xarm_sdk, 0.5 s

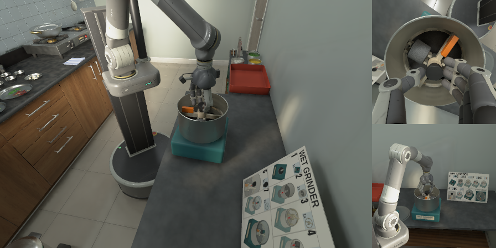R 519 215 250, 0 0 -100, -97 25 0, 41, tips 0 -32 175, 30 31 178, 0 32 178, -30 31 178. Base. Camera 1068 -176 727, -66 36 -66, 50 86 -3
arm.set_servo_cartesian([519.3, 214.5, 249.9, -179.9, -0.1, -104.4])
arm.set_gripper_position(230)
arm.move_thumb(0.0, -32.4, 175.2)
arm.move_index(30.3, 31.3, 177.6)
arm.move_middle(0.0, 32.2, 178.1)
arm.move_ring(-30.3, 31.2, 177.6)
base.move(0.0, 0.0, 0.0)

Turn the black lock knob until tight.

arm.set_servo_cartesian([519.7, 214.4, 250.0, -179.9, -0.1, -118.5])
arm.set_gripper_position(120)
arm.move_thumb(0.0, -5.2, 166.1)
arm.move_index(30.3, 15.7, 173.8)
arm.move_middle(0.0, 12.9, 172.7)
arm.move_ring(-30.3, 15.7, 173.8)
base.move(0.1, 0.0, 0.0)
